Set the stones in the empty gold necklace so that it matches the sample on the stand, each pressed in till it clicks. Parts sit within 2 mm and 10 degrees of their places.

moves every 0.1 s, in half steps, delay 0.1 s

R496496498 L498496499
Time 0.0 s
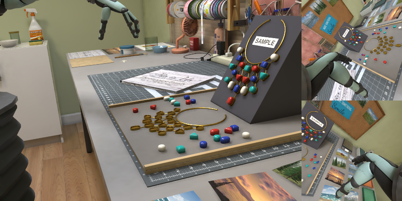C518 R502494365500600500600500491081t513490603i518589604m503590605e464434294 L471524472500600500400500509081t513510603i518411604m503411605e377493490

L500504488t500494501i500506501m500506500
L506516473t500489501i500511501m500512500
R499498497 L510528457t500489501i500512501m500512500
L514538446501498498500t500488500i500511500m500512500
L516542438t500489500i500511500m500512500
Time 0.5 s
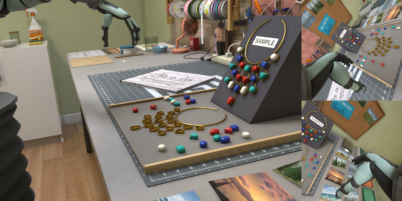C518 R502494365500600500600500491081t513490603i518589604m503590605e464434294 L473529465500600500400500509065t513500605i518423606m503422605e380494491

L517544436t500488500i500511500m500512500
L516540442500498500500t500488500i500511500m500512500e542528503
L511534451t500499500i500501500m500501500e538530498
L509524464t501488498i500508499m500504499e530524496
L505514475t500499500i500504500m500503500
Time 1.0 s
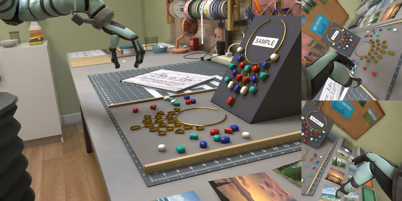C518 R502494365500600500600500491081t513490603i518589604m503590605e464434295 L477541450500600501400500507039t513487605i518435606m503435605e391500491

L501506487t500496500i500505500m500505500
L499502493t500492499i500506499m500503500
Lt502474492i499517495m500508497
Lt500497500i500502500m500502500
Lt499507501i500494501m500499500
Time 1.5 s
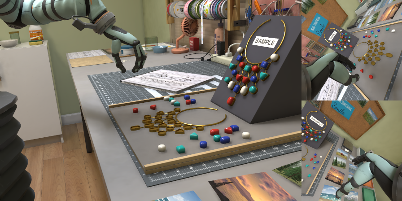C518 R502494365500600500600500491081t513490603i518589604m503590605e464434295 L478543447500600500400500507010t514469601i517450603m504443604e393503491

hold
Lm500498501
Lt500503501
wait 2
L496496498
L495494497
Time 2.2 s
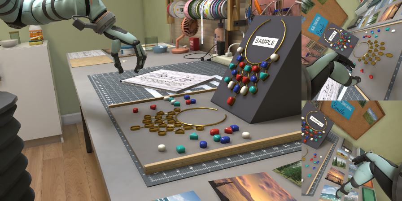C518 R502494365500600500600500491081t513490603i518589604m503590605e464434295 L478543447500600500400500507028t512481605i517440605m503440605e393503491

hold
hold
L498496499
hold
L499504497500498500500
L503542495500494500500
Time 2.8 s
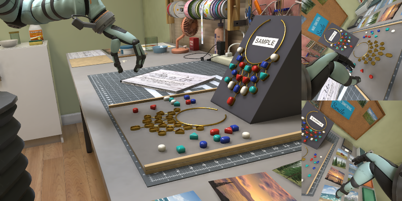C518 R502494365500600500600500491081t513490603i518589604m503590605e464434295 L478543447500600500400500507028t512481605i517440605m503440605e393502491

L508578490500492500500
L507574488500492500500
L505552491501492498500
L500526496
L497506496
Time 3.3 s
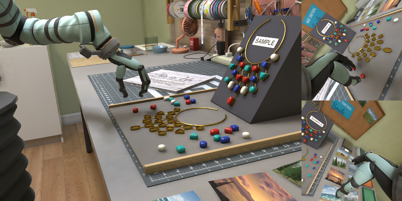C518 R502494365500600500600500491081t513490603i518589604m503590605e464434295 L480560445500600500400500500028t513481605i517440605m503440605e393515485

hold
hold
hold
L498532499
L498564499
L499550497
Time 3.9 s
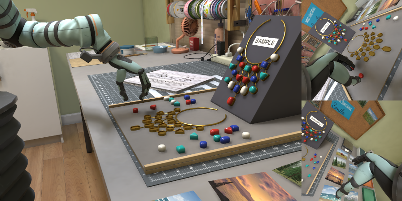C518 R502494365500600500600500491081t513490603i518589604m503590605e464434295 L480564445500600500400500500028t513481605i517440605m503440605e392517483

L499522497
L496508498
hold
hold
hold
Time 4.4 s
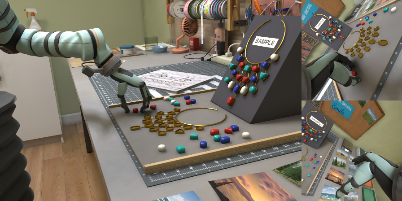C518 R502494365500600500600500491081t513490603i518589604m503590605e464434295 L480570445500600500400500500028t512481604i517440605m503440605e392521481

L499500502t502500500
L499494502m500501500
L497492501
hold
L496494498500500500500t499500500
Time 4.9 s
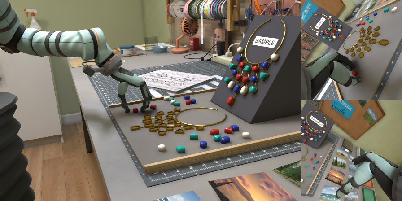C518 R502494365500600500600500491081t513490603i518589604m503590605e464434295 L480570445500600500400500500028t513481604i517440605m503441605e391520481

hold
hold
Lt500497500i500502500m500503500
Lt500495500i500504500m500505500
Lm500505500
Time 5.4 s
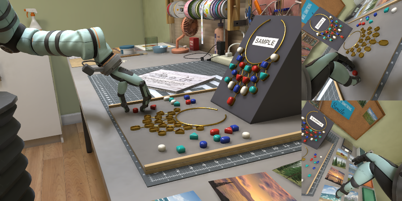C518 R502494365500600500600500491081t513490603i518589604m503590605e464434295 L480569445500600500400500500026t513480604i517441605m503442605e391520481

Lt500496500i500504500m500505500
Lt500496500i500504500m500505500
Lt500496500i500504500m500505500
Lt500496500i500504500m500505500
Lt500496500i500504500m500505500
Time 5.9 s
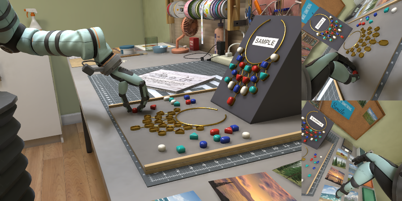C518 R502494365500600500600500491081t513490603i518589604m503590605e464434295 L480569445500600500400500500013t513474604i517447605m503450606e391520481

Lt500501500i500504500m500501500
Li500505500
Li500505500
Lt500495499i500501500m500503499
Lt500492498i500500499
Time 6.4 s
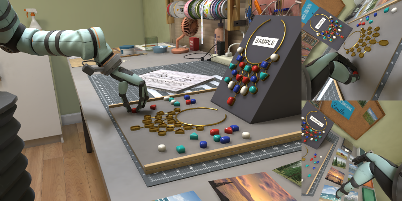C518 R502494365500600500600500491081t513490603i518589604m503590605e464434295 L480569445500600500400500500011t513475605i518452606m503451606e391520481

L498496499m500503499
L498492499t500494499i500501499
L498482499i500502499
L501474498i500503499
L510472490
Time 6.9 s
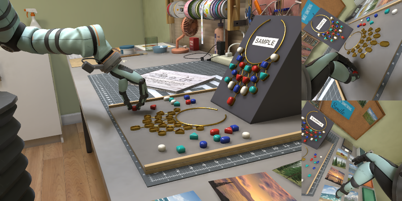C518 R502494365500600500600500491081t513490603i518589604m503590605e464434295 L480567446500600500400500500008t513472605i518451605m503452606e392519482

L524472481
L547476464
L567486450
L573498447
L567508450
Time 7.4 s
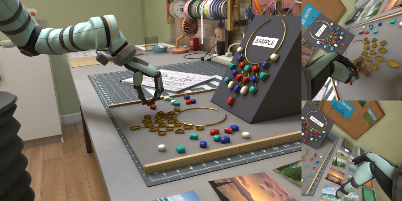C518 R502494365500600500600500491081t513490603i518589604m503590605e464434295 L492563437500600500400500500008t513472605i518451605m503452606e405523480

L548510463m500503499
L529506477
L511502488i500502500
hold
hold
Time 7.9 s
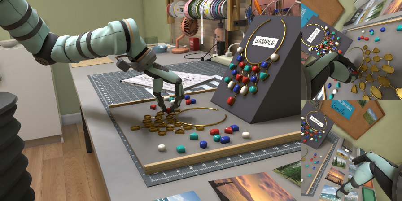C518 R502494365500600500600500491081t513490603i518589604m503590605e464434295 L502565430500600500400500500008t513472605i518451605m503452606e418529472

hold
hold
L500506500
L501516503
L499514502
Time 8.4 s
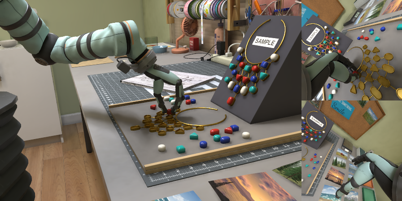C518 R502494365500600500600500491081t513490603i518589604m503590605e464434295 L503567430500600500400500500008t513472605i518451605m503452606e418529472

L498508499
hold
hold
L498502499
R498498499
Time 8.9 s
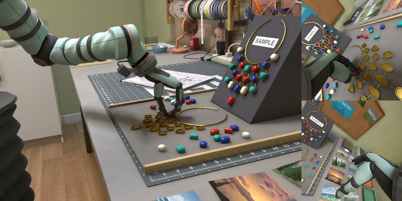C518 R502494365500600500600500491081t513490603i518589604m503590605e464434295 L503568430500600500400500500007t513472605i518452605m503452605e418530472

Lt500496499
Lt500499500i500501500m500501500
L498500499t500501500i500499500m500499500
L498498499t500501500i500498500m500498500
Lt500502500i500497500m500497500
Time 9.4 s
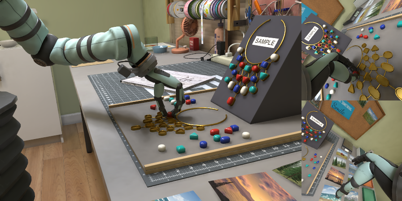C518 R502494365500600500600500491081t513490603i518589604m503590605e464434295 L503569430500600500400500500009t513474605i518451605m503452606e418530472

L496496498t500502500i500497500m500497500
L496494498t500503500i500497500m500497500
L496490498t500501500m500497500
L495486497t500499500
hold
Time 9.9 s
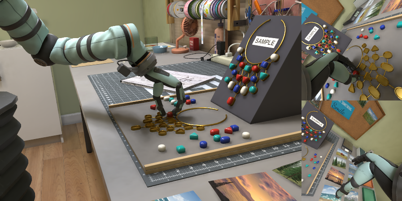C518 R502494365500600500600500491081t513490603i518589604m503590605e464434295 L502568430500600500400500500016t513476605i518447605m503448605e418530472

Lm501500500
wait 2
Lt500493500i500505500m500505500
L499498497
Lt500493500i500506500m500506500
Lt500493500i500506500m500506500
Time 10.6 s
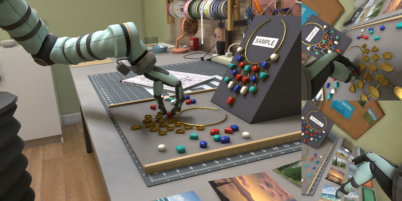C518 R502494365500600500600500491081t513490603i518589604m503590605e464434295 L502567430500600500400500500008t513471605i518450606m504450606e418530472

Lt499498499i500506500m500501499
Lt500495498i499503499m500502498
Lt500491497i499503498m500504498
Lt500492497i499501498
L498502499t500493498
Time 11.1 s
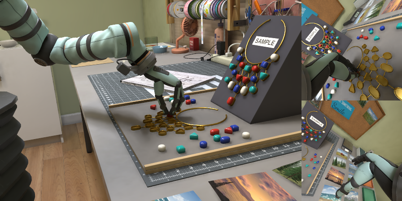C518 R502494365500600500600500491081t513490603i518589604m503590605e464434295 L502567430500600500400500500002t513468605i518456605m503451606e418530472

L498510499t500493498i500502499
L498516499
L497522501t500493498i500503499
L497524501
L497524501499500502500
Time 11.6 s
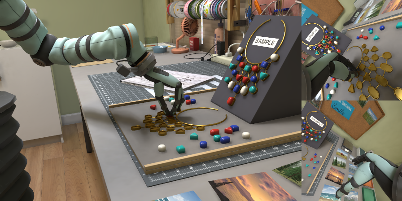C518 R501494365500600500600500491081t513490603i518589604m503590605e464434295 L502568430501600500400501500000t513465604i518455605m503451606e418530472

L498516499
L499504502
L499498502
L498498499
hold
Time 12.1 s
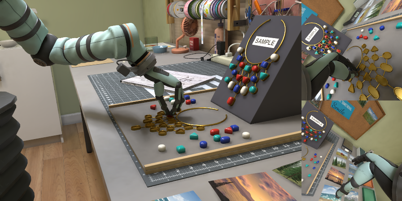C518 R502494365500600500600500491081t513490603i518589604m503590605e464435295 L502568430500600500400500500000t514465604i518455605m503451606e418530472

hold
hold
L498498499t500495498i500502499m501503498
Lt499502499i500497500m501499498
L498496499t499510500i500491501m500494499
L498492499t499512500i500489500m500493499
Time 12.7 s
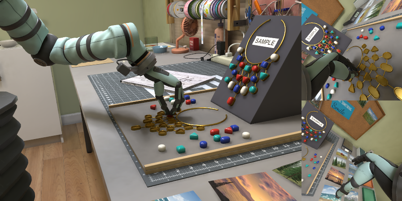C518 R502494365500600500600500491081t513490603i518589604m503590605e464434295 L502568430500600500400500500000t514465604i518455605m503451606e418530472

L498484499t499512500i500491500
L498476499t500506500m500497500
L501472507500496500500
L505470519500492500500
L514476537500488500500
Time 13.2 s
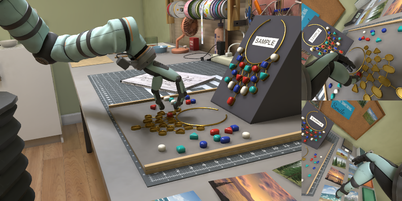C518 R502494365500600500600500491081t513490603i518589604m503590605e464434295 L503563431500600500400500499021t513478604i518444605m503444605e419529473

L522480556500484500500
L528486570500482500500
L530490578501480498500
L531496581501480498500
L529502580502482501500
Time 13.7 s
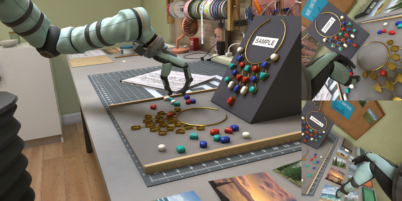C518 R502494365500600500600500491081t513490603i518589604m503590605e464434295 L509559447500600499401500483022t513478604i518443605m503444605e420524477

L526506569502482501500
L522508556501482498500
L514506540501484498500
L507502524501490498500
L501500510
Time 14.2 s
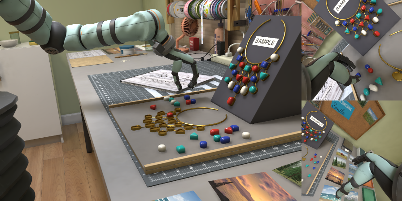C518 R502494365500600500600500491081t513490603i518589604m503590605e464434295 L517562465500600499406499467022t513478604i518443605m503444605e422522478

L499500502502498501500
hold
hold
hold
L497522496501504498500
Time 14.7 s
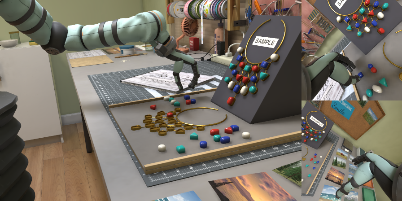C518 R502494365500600500600500491081t513490603i518589604m503590605e464434295 L517563467499600500406499465022t513478604i518443605m503444605e423522477

L495544497501508498500
L496536500
L498518499500502500500
hold
L496502498
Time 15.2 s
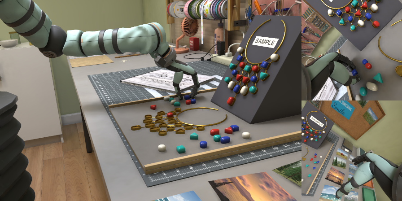C518 R502494365500600500600500491081t513490603i518589604m503590605e464434295 L517570467500600500405500468022t512478604i518443605m503444605e422524476

Lt501497500m500501500
Lt501493499i500503500m500502500
hold
L498498499
L501494498
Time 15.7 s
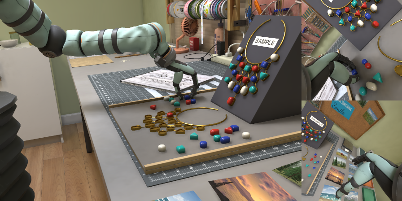C518 R502494365500600500600500491081t513490603i518589604m503590605e464434295 L517570467500600500405500469017t513474604i518446605m503444605e422524476

Lt500505501i500498500m500499500
L496494498
hold
hold
Lt500497500i500501500m500503500
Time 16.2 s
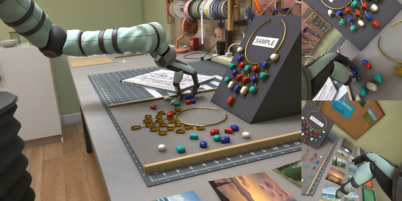C518 R502494365500600500600500491081t513490603i518589604m503590605e464434295 L517570467500600500405500469021t513477604i518444605m503444605e422524476

Lt500495500i500503500m500505500
hold
Lt500496500i500503500m500505500
Lt500496500i500503500m500505500
Lt499500500i500504500m500505500
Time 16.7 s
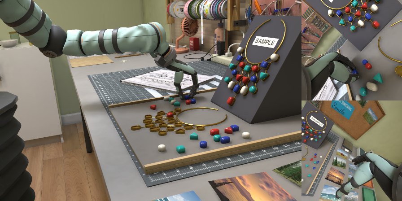C518 R502494365500600500600500491081t513490603i518589604m503590605e464434295 L517570467500600500405500469012t513473605i518447605m503449605e422524476

Lt499501500i500502501m500500499
Lt500495499i500501500m500501499
Lt500493498i500500499
L498494499t501492498i500501499m500503500
L498490499i500502499
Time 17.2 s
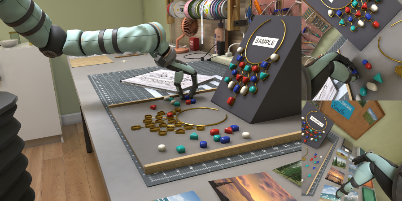C518 R502494365500600500600500491081t513490603i518589604m503590605e464434295 L517570467500600500405500469011t513472605i518448605m503450605e422524476

L498482499t500495499i500503499m501504499
L497474496
L495470488
L490472476
L480476457
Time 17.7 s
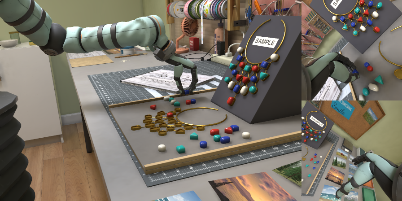C518 R502494365500600500600500491081t513490603i518589604m503590605e464434295 L516565465500600500405500469010t513472605i518448605m504450606e422523477

L473482437
L467490420500502500500
L464500412
L467506423500502500500
L473510437
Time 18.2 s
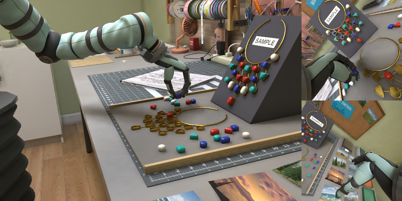C518 R502494365500600500600500491081t513490603i518589604m503590605e464434295 L508563446500600500405501469010t513472605i518448605m504450606e420528473

L479510454
L487508470
L494504485
hold
L496498498
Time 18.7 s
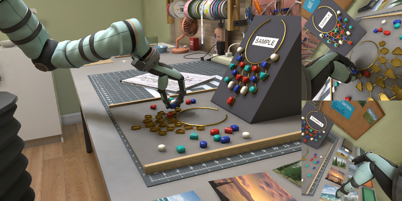C518 R502494365500600500600500491081t513490603i518589604m503590605e464434295 L505565437500600500405500470010t513472605i518448605m504450606e419533468

hold
L498496499
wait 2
L497500501500514500500
L495504504500526500500
L496508503500518500500
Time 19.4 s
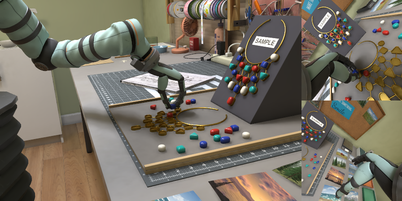C518 R502494365500600500600500491081t513490603i518589604m503590605e464434295 L505566437500600500403500474010t513472605i518448605m504450606e418532470

L498508499
L498508499
L498506499
L498502499
hold
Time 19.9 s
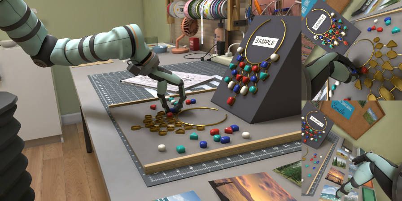C518 R502494365500600500600500491081t513490603i518589604m503590605e464434295 L505569438500600500402500482010t513472605i518448605m504450606e417530471

hold
L498498499t500497499i500501500m500502499
L498496499t499500500i500501500m500501500
Lt500501500i500499500m500499500
L498494499t500502500i500498500m500498500
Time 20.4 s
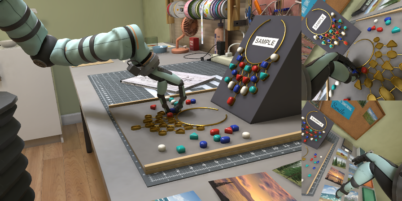C518 R502494365500600500600500491081t513490603i518589604m503590605e464434295 L505569438500600500402500482011t514473605i518448605m504450606e417530471

Lt500502500i500497500m500497500
L499494497t500503500i500497500m500497500
L499490497m500496500
L496488498i499500500
L497490496500488500500
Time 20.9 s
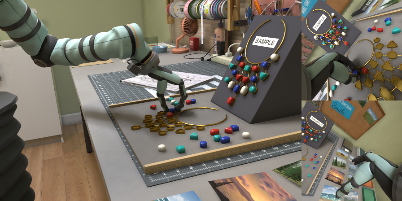C518 R502494365500600500600500491081t513490603i518589604m503590605e464434295 L505568438500600500402500482018t513476605i518445605m504446606e417530471

L498494495500476500500t499500499m500500499
L500496496500482500500
Lt499500500
L498496499501498498500
hold
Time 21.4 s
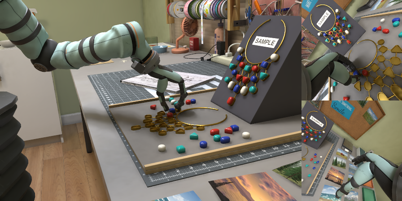C518 R502494365500600500600500491081t513490603i518589604m503590605e464434295 L505567437500600500404500471019t513476604i517445605m504445605e418533468

hold
Lt500497500i500502500m500502500
Lt500494500i500504500m500504500
Li500504500m500504500
Lt500494500i500504500m500504500
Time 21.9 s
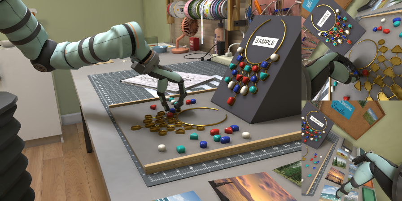C518 R502494365500600500600500491081t513490603i518589604m503590605e464434295 L505567437500600500405500470013t513473605i517448605m504448605e418533468

Lt500495500i500504500m500504500
Lt500495500i500505500m500504500
Lt500500499i500505500m500505500
Lt500498499i500502500m499500500
Lt500493498i500502499m500501499
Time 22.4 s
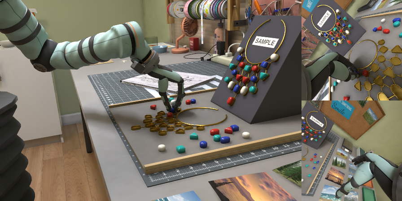C518 R502494365500600500600500491081t513490603i518589604m503590605e464434295 L505567437500600500405500470004t513470605i517453606m504452606e418533468

Lt501491497i500503498m500501498
L498500499m500502499
L498506499
L498514499
L498520499
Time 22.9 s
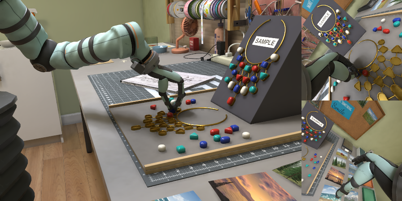C518 R502494365500600500600500491081t513490603i518589604m503590605e464434295 L505567437501600500405501470001t513466604i517454604m503452605e418533468

L498526499
L498526499
hold
L498514499
L497502501
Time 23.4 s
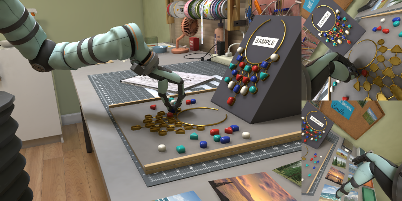C518 R501494365500600500600500491081t513490603i518589604m503590605e464435295 L505568437501600501405501470001t512466603i517454604m503451605e418534467

L497500501
Lt501494499
hold
hold
L498500499m500502499
